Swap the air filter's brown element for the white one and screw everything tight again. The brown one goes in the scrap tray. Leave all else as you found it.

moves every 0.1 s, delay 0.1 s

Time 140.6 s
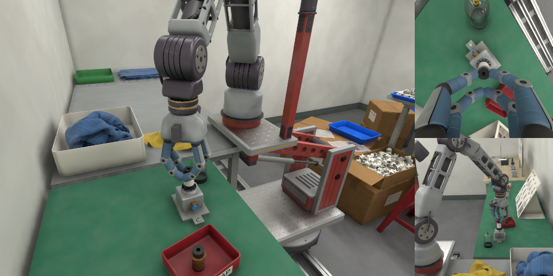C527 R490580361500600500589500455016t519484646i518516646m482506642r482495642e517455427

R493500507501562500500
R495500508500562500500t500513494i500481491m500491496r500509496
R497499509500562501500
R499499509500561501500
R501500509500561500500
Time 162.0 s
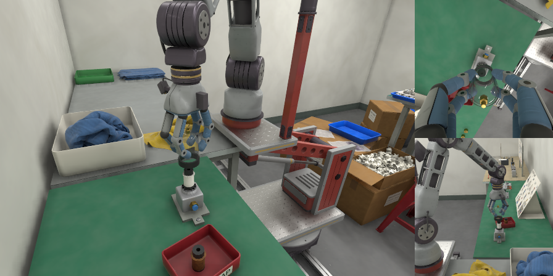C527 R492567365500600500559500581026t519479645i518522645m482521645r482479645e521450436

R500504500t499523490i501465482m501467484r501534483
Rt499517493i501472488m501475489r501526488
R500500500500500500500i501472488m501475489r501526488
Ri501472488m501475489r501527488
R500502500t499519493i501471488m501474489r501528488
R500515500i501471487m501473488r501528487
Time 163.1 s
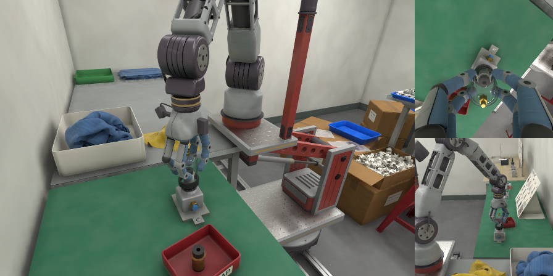C527 R492582365500600500557500582027t519479646i518522645m482521645r482479645e518455428

R500506500i502472488m502475490r502527488
Ri502472488m502475489r502527488
Rt499521491i502467484m502469486r502532485
Rt499525488i501462480m502464481r501536481
R500500500500504500500t499528486i501459476m501461478r501540477
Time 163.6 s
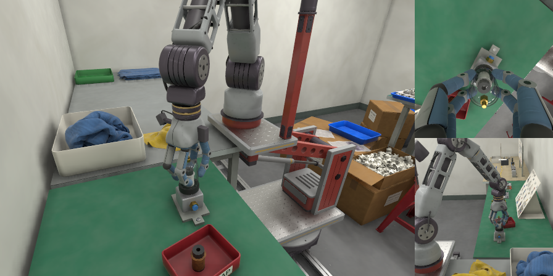C527 R492584365500600500558500582027t519479645i518522645m482521645r482479645e517455427

R500501500500524500500i501459477m501461479r501539478
R500501500500547500500t499525489i502462480m502464482r502536481
R500501500500559500500t499524489i502463481m502465482r502535482
R500501500500562500500t499527487i501460477m502462479r501539478
R500501500501562500500i502460477m502462479r502539478
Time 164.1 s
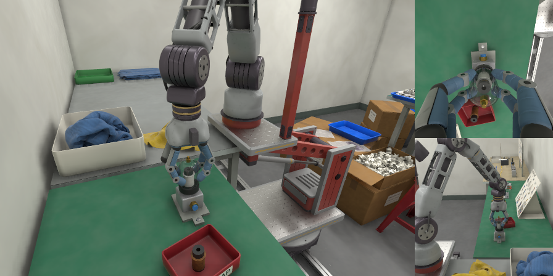C527 R492585365500600500599500517026t519480645i518522645m482521645r482479645e517455427

R500501500501562500500i502460477m502462479r502539478
R500501500500562500500i502460477m502462479r502539478
R500501500500562500500i502460477m502462479r502539478
R500501500500562500500i502460477m502462479r502539478
R500501500500561500500i502460477m502462479r502539478
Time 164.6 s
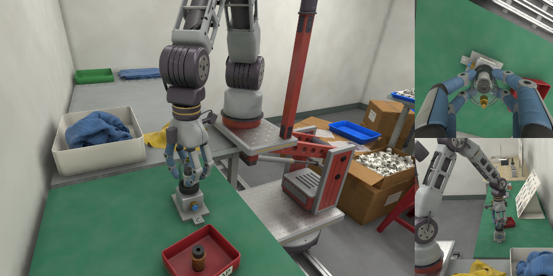C527 R492585365500600500566500425026t519480645i518521645m482521645r482479645e517455427

R500501500500561500500i502460477m502462479r502539478
R500501500500562500500i502460477m502462479r502539478
R500501500500562500500i502460477m502462479r502539478
R500501500500561500500i502460477m502462479r502539478
R500501500500561500500i502460477m502462479r502539478
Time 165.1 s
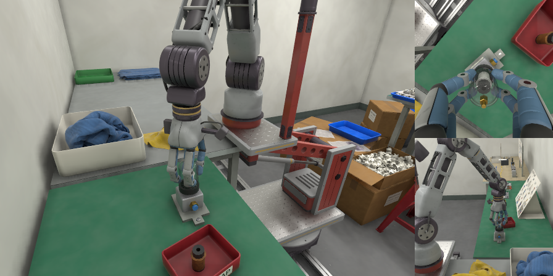C527 R492585365500600500461500408026t519480645i518521645m482521645r482479645e517455427

R500501500500562500500i502460477m502462479r502539478
R500501500500562500500i502460477m502462479r502539478
R500501500500562500500i502460477m502462479r502539478
R500501499500562500500i502460477m502462479r502539478
R500501499500562500500i502460477m502462479r502539478
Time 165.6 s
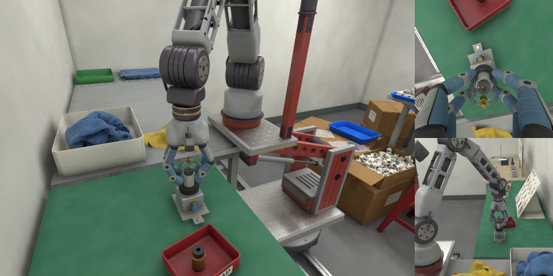C527 R492585365500600500400500495026t519480645i518521645m482521645r482479645e517455427

R500501499500561500500i502460477m502462479r502539478
R500501500500561501500i502460477m502462479r502539478
R500501500500562501500i502460477m502462479r502539478
R500501499500562500500t499521491i502468485m502470486r502531485
R500501499500561500500t500507498i501488497m501489497r501511497
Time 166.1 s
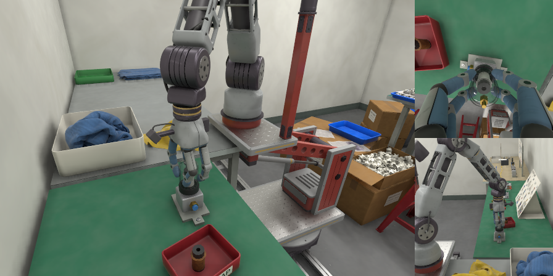C527 R492585365500600500462500593026t519480645i518522645m482521645r482479645e517455427

R500501500500557500500t500499500i500499500m500500501r500500501
R500501500500537500500i500501500m500501500r500499500
hold
Rt500500499m500500499r500500499
R500501500500500500500t500498500i500501500m500502500r500498500
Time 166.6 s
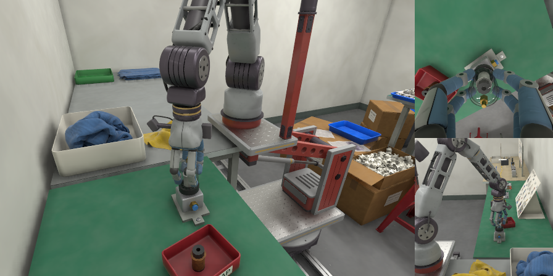C527 R492585365500600500517500599032t520477645i518525646m482523645r482476645e517455427

Rt499493500i500505500m500507500r500493500
Rt499491501i500507500m500509501r500491501
Ri500507500r500492501
R499500500500496500500t499497501i500503501m500503501r500497501
R499499500500475500500t500500501
R500499500500452500500
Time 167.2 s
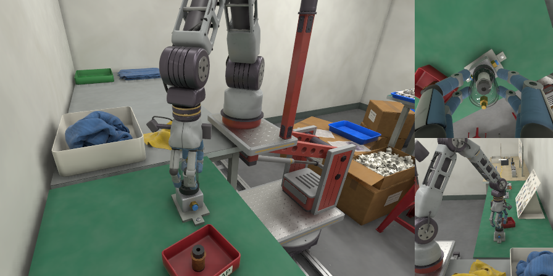C527 R492585365500600500511500599047t518468646i518532646m482532646r482468646e517455427

R500499500500441500500
R500500500500439500500
R500500500500439500500
R500500500500438500500
R500500500500438500500
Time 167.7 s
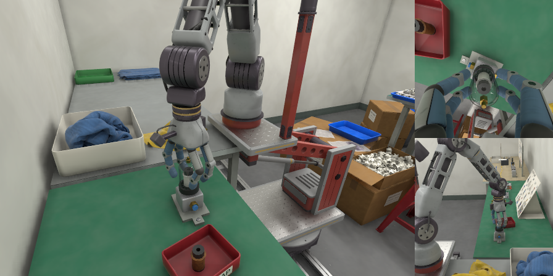C527 R492585365500600500418500557046t519469647i518531647m482531647r482469647e517455427

R500500500500439499500
R500500500500439499500
R500500500500439500500
R500500500500438500500
R500500500500438500500
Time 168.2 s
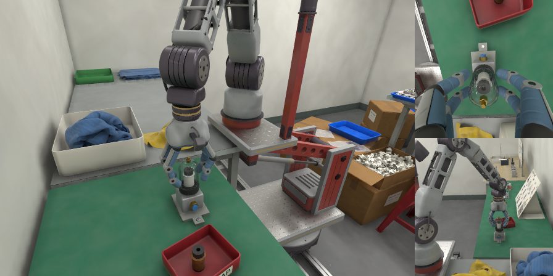C527 R492585365500600500413500450046t519469647i518531647m482531647r482469647e517455427

R500500500500439500500
R500500500500439499500
R500500500500438499500
R500500500500438500500
R500500500500439500500
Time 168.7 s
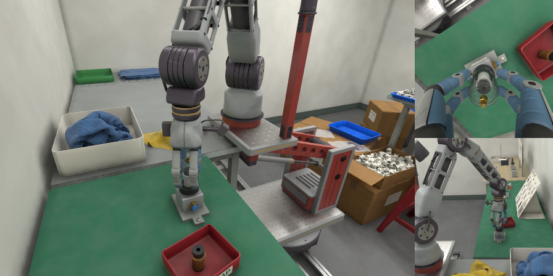C527 R492585365500600500519500402046t519469647i518531647m482531647r482469647e517455427

R500500500500439500500
R500500500500439500500
R500500500500438500500
R500500500500438499500
R500500500500439499500
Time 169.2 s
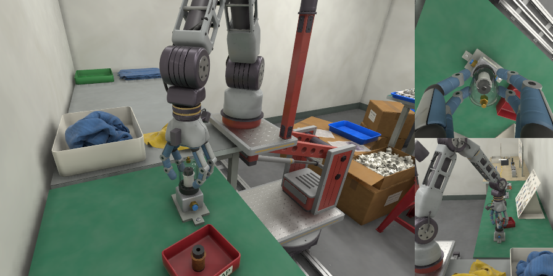C527 R492585365500600500597500474046t519469647i518531647m482531647r482469647e517455427

R500500500500439500500
R500500500500438500500t500502500i500498500m500498500r500502500
R500500500500438500500t500505500i500494500m500495500r500505500
R500500500500443500500t500509500i500491500m500492500r500508500
R500500500500464500500t500505500i500495500m500490500r500510500
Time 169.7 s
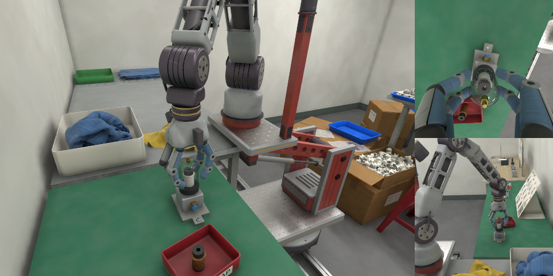C527 R492585365500600500567500574037t519473647i518526647m482527647r482473647e517455427

R500500500500486500500t500505500i500495500m500495500r500505500
Rt500501500i500499500m500499500r500501500
Rt500512496i500482494m500483494r500517494
R500500500500504500500t500523490i500466485m500467485r500533485
R500500500500525500500i500467485
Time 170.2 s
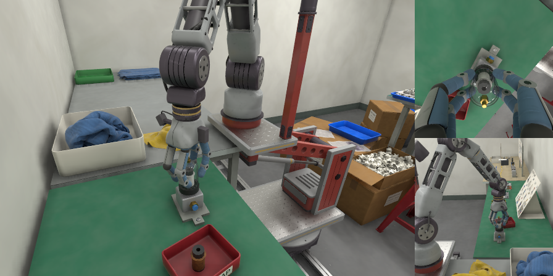C527 R492585365500600500559500581028t519479646i518522646m482522646r482478646e517455427

R500500500500548500500t499518492i500472488m500473488r500527488
R500500500500559500500t499517493i500474489m500475489r500526489
R500500500500561501500i500473488m500474489r500527489
R500500500500562501500t499520492i500470486m500471487r500530487
R500500500500562500500t499522491i500467484m500468485r500533485
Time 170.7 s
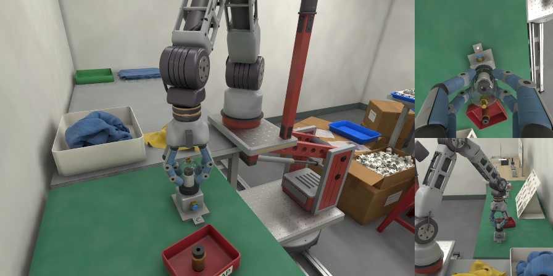C527 R492585365500600500600500506027t520479646i518522646m482521646r482478646e517455427

R500500500500562500500t499523490i500466483m500467484r500534483
R500500500500561500500r500534484
R500499500500561500500t499522491i500467484m500468485r500533484
R500499500500562500500
R500500500501562500500
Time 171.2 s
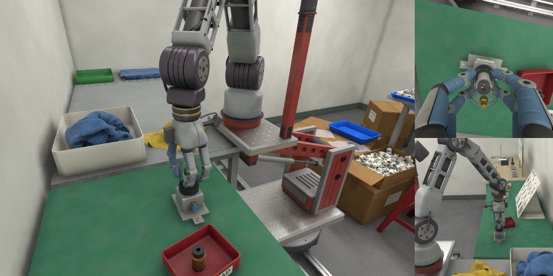C527 R492585365500600500538500407026t520480646i518522646m482521646r482478646e517455427

R500500500501562500500t498521491i500468485m500469485r500532485
R500499500500561501500
R500500500500561501500t498520491i500469486m500470486r500531486
R500500500500562500500
R500499500500562500500
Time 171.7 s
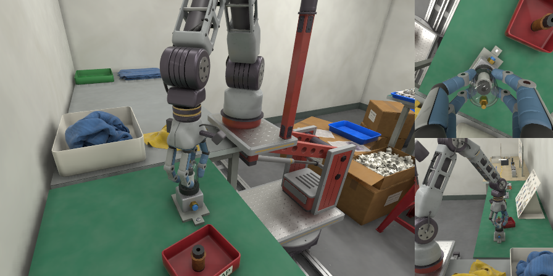C527 R492585365500600500433500426026t519479646i518522646m482521646r482478646e517455427

R500500500500562500500
R500500500500561500500t499521491r501531485
R500499500500561500500
R500499500500562500500
R500500500500562500500
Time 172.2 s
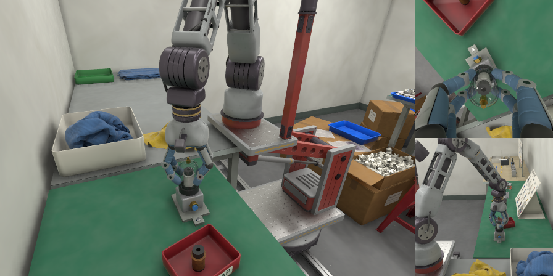C527 R492585365500600500404500528026t519480646i518522646m482521646r482478646e517455427

R500500500501562500500
R500499499501561500500
R500500500500561501500t499516494i501476490m501477490r501524490
R500500500500562501500t500505499i500491498m500492498r500509498
R500500500500558500500t500499500i500500501m500500501r500500501
